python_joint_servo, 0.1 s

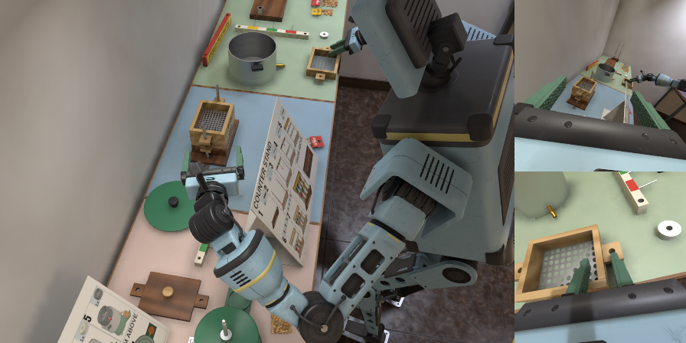R joints 36 66 -21 62 -57 34 -65, 540 -631 36, 77 20 -60, 24 -97 0, 35. L joints 44 59 10 106 -58 63 -38, 504 342 394, 50 -85 -13, -85 -51 8, 110. Torso joints 427. Base. Camera 77 925 1220, 29 -55 -78, -89 -46 -1
right.servo_j([0.627, 1.157, -0.375, 1.081, -0.998, 0.598, -1.140])
right.gripper.move(0.035)
left.servo_j([0.769, 1.025, 0.176, 1.847, -1.012, 1.107, -0.671])
left.gripper.move(0.110)
torso.move(0.427)
base.move(0.000, 0.000, 0.000)

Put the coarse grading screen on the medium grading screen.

right.servo_j([0.622, 1.161, -0.377, 1.089, -0.999, 0.588, -1.130])
